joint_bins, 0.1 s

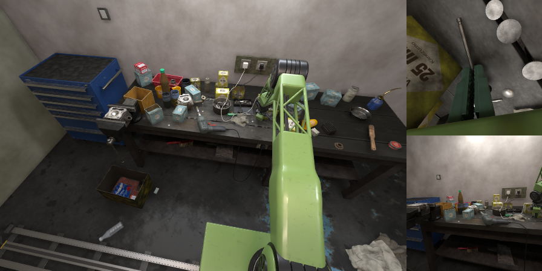R joints 3 74 75 -31 15 -35, 1086 -78 5, 30 -15 -94, -83 44 -34, 5. Torso joints 878. Base. Camera 17 208 995, 64 11 -76, 17 -99 0

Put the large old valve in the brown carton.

128 126 130 130 128 125 0 128 128 128 128
